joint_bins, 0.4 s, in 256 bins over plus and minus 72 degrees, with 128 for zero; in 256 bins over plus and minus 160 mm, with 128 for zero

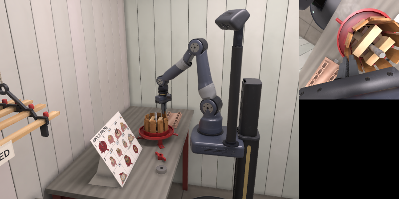R joints 18 20 108 0 53 -161, 382 -110 191, -1 0 -100, 59 80 0, 5. Torso joints 577. Base. Camera 20 1513 817, 26 -92 -31, -96 -26 -3

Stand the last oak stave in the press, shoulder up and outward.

128 130 129 128 125 128 0 128 128 128 128
